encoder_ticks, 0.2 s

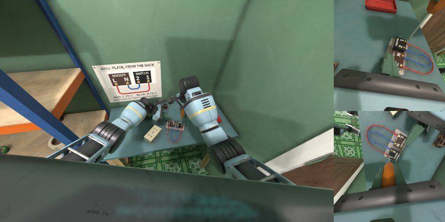R joints 53 -10 -24 70 10 -113 -97, 522 -46 956, 5 0 -100, 82 58 4, 23. L joints 58 1 -26 27 77 -71 -94, 572 35 844, 4 -80 -60, -100 -4 0, 0. Torso joints 520. Base. Head 6 47. Camera 86 8 1443, 68 7 -73, 10 -100 0
2652,1930,1777,2844,2160,760,946,23,2705,2060,1755,2352,2921,1241,978,0,520,0,0,2048,2113,2584

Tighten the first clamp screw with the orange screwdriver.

2655,1930,1778,2843,2160,759,945,0,2706,2059,1751,2347,2915,1243,979,0,519,0,0,2048,2113,2584
